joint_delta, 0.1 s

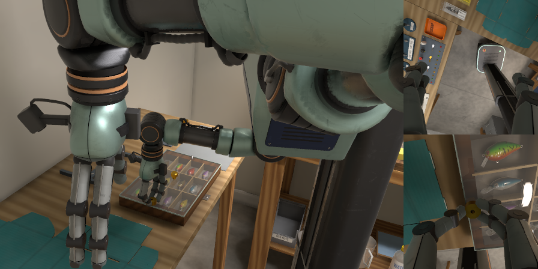R joints -14 -2 110 -2 -96 115, 341 -228 53, 0 0 -100, -43 -90 0, 14, tips 0 -15 145, 12 15 146, -12 16 146. L joints 11 117 140 -63 78 -46, 314 328 460, 0 0 -100, 0 -100 0, 126, tips 0 75 145, 12 -74 147, -12 -74 147. Torso joints 934. Base. Camera 204 697 763, 0 -89 -46, -100 -4 7

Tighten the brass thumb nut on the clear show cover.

R503503498502498786487t500524487i500482492m500481492 L499503500501498499500 B500500500
